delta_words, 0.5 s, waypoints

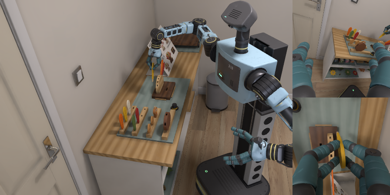R -40 872 1559, -20 98 -7, -95 -18 26, 1, tips 19 -8 130, 19 9 131, -19 8 131, -19 -9 131. L 261 803 744, -83 23 50, 41 -34 84, 112, tips 19 66 131, 19 -66 131, -19 -66 131, -19 66 131. Base. Camera 1125, -6 58 81, 100 10 0

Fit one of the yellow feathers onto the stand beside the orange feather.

R right 49 up 7 away 112 tipnear 8 ccw 1 tipright 2 close 1t500509496i500486494m500485492r500514494 L right 0 B500500500
